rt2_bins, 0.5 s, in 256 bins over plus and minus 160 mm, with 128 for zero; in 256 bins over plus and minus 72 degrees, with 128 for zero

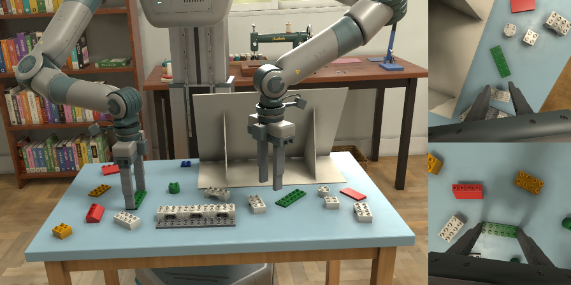R 492 -72 18, 0 0 -100, -100 -5 0, 89. L 478 289 66, 1 0 -100, 75 66 0, 45. Base. Camera 1476 336 557, -92 -17 -36, -17 98 -5

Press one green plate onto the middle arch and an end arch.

0 129 130 143 128 128 139 98 113 154 120 128 128 141 165 128 128 128
